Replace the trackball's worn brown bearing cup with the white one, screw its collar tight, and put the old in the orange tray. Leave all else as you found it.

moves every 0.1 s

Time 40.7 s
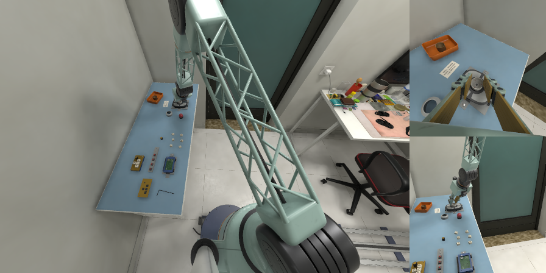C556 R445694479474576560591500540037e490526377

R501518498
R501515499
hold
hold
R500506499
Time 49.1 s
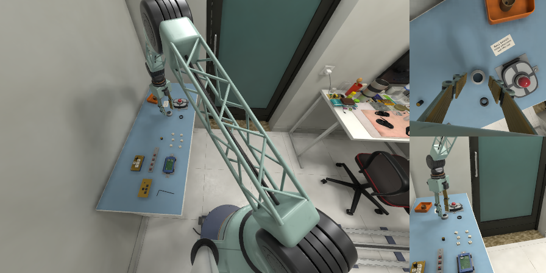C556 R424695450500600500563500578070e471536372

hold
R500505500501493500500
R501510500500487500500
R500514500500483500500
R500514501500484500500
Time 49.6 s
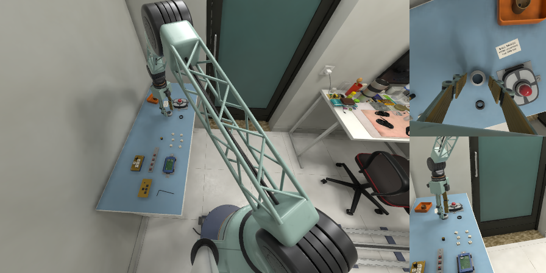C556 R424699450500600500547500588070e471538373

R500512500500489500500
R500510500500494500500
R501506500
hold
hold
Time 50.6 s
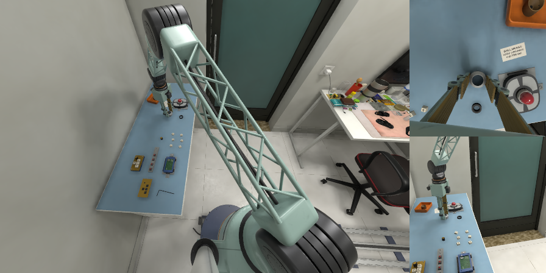C556 R425703450500600500540499592051e470540373

hold
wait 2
R500490500
R500480501
R503467504499496500500
R506464509499491500500
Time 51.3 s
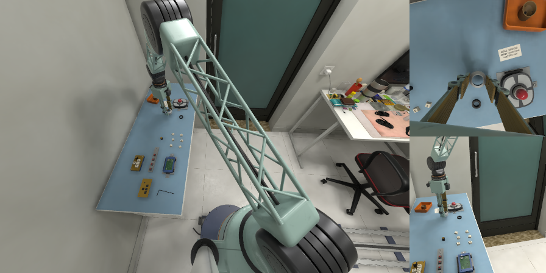C556 R425696450500600501538499592050e472535372

R510468516499486500500
R514477521499483500500
R516489525499482500500
R517494526500482500500
R517499527501482500500
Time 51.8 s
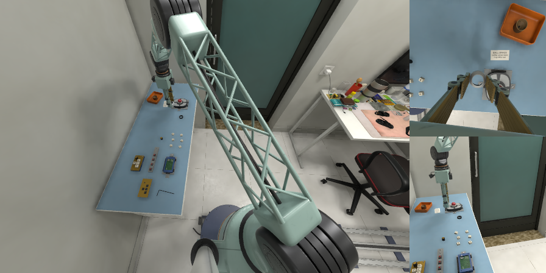C556 R432685461500600499510501599050e478534375

R517501526501481500500
R518501526501481500500
R517501526501482500500
R517502526501482500500
R516505524501483500500
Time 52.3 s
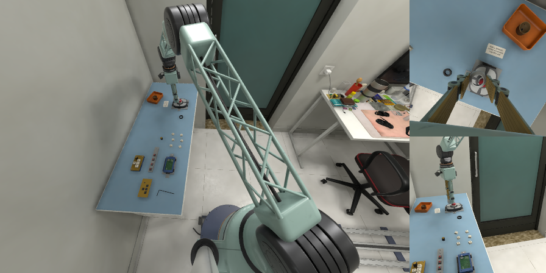C556 R441685474500600499477501597050e484542382

R512506519501486500500
R507506512501491500500
R504505506
R502501502501499500500
hold
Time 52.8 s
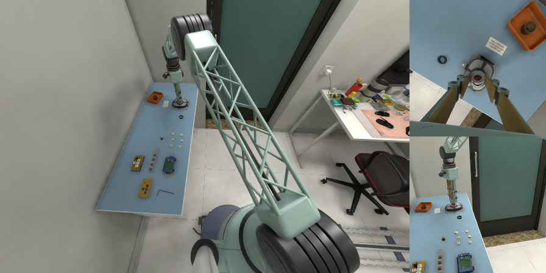C556 R445687480500600499463501593050e487548385

hold
R499504500500493500500
R500508500500486500500
R500512501500483500500
R500512501501483500500
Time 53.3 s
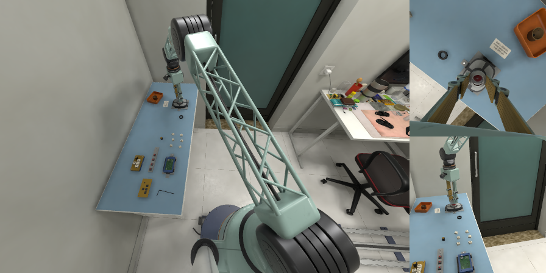C556 R445690480500600500451500587050e487549385

R500511500501486500500
R500511499500490500500
R500510500500492500500
R500510501
R500506500500513500500
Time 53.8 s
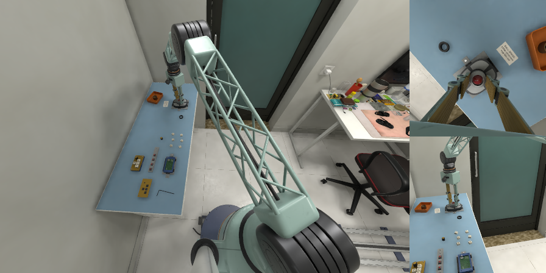C556 R445696480500600500434500575050e486553386

R500502499500531500500
R500502500500541500500
R500502500500543500500
R500502500500544500500
R500502500500544500500
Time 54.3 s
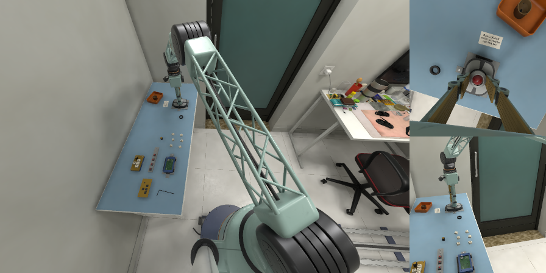C556 R445696480500600500494500600050e486553386

R500502500500543500500
R499502500500543500500
R499502500500543500500
R499502500500543500500
R500502500500544500500
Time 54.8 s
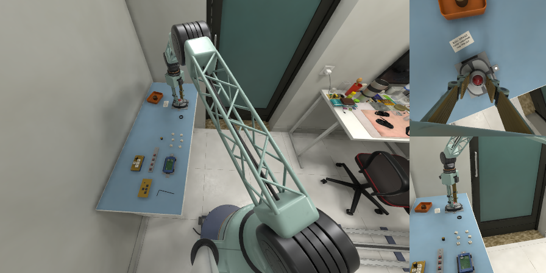C556 R444696480500600500565500576050e486553386

R500502500501544500500
R500502500500543500500
R500502500500543500500
R500502500500543500500
R500502500500543500500
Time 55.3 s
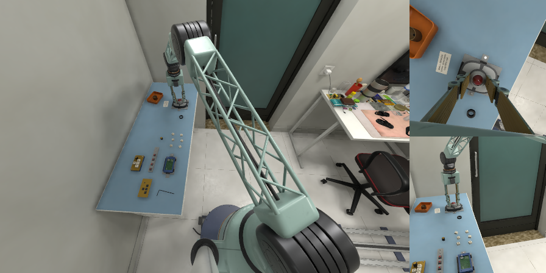C556 R444696480500600500600500509050e486553386

R500502500500544500500
R500502500500544500500
R500502500500543500500
R500502500500543500500
R500502500500543500500
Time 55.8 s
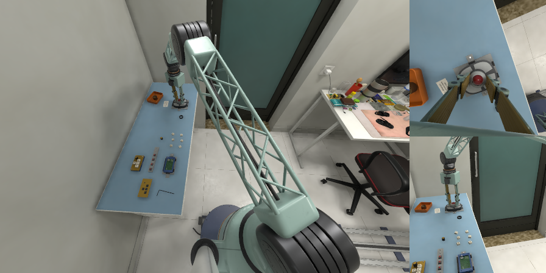C556 R444696480500600500583500444050e486553386

R500502500500544500500
R500502501500543500500
R500502500500543500500
R500502501500543500500
R500502500500543500500
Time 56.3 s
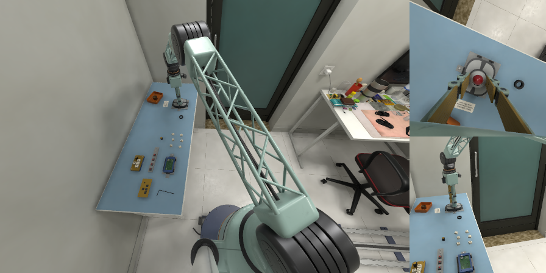C556 R444696480500600500512500401050e486553386

R500502500500543500500
R501502500500544500500
R501502500500544500500
R501502500500543500500
R500502500500542500512
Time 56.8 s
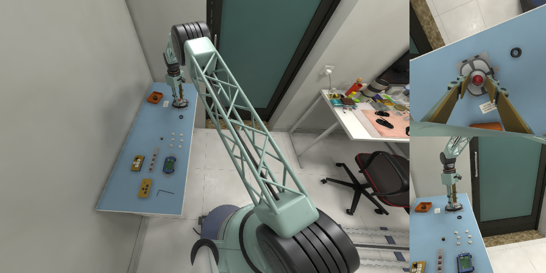C556 R444696480500600500440500420050e486553386

R500502500500529500500
R500502500500513500500
hold
hold
hold
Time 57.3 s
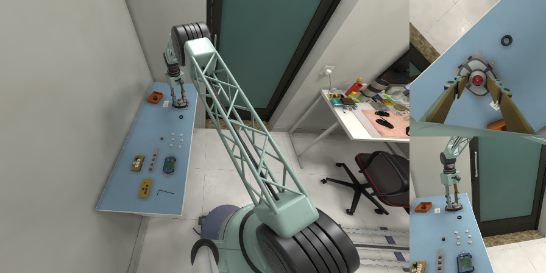C556 R444697480500600500421500439063e486554386

R500500500500483500500
R500500500500466500500
R500500500500458500500
R500500500500458500500
R500500500500458500500
